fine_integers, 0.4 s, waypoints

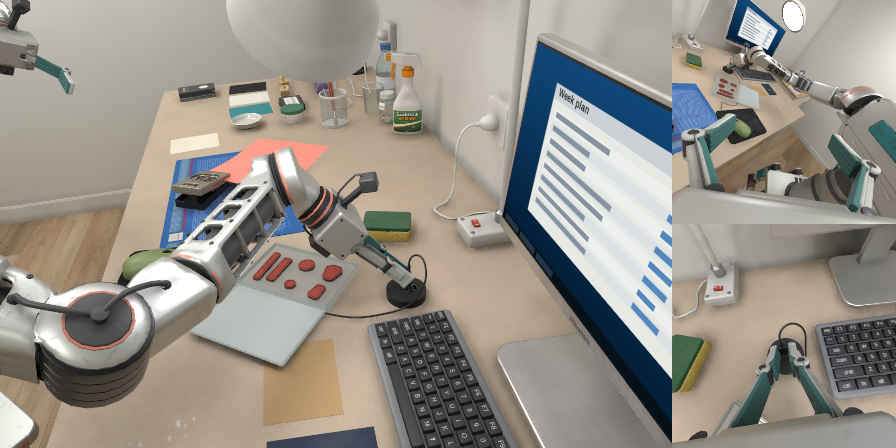R 688 -656 50, 43 -51 -75, -70 -70 8, 15. L 529 35 337, -31 -91 -29, -89 17 43, 144. Camera 100 -976 582, 67 51 -54, 57 -82 -7
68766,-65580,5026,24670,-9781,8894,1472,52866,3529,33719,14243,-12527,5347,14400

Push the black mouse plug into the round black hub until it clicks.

69222,-65628,4600,24678,-9782,8881,0,52900,3476,33692,14244,-12523,5338,14399
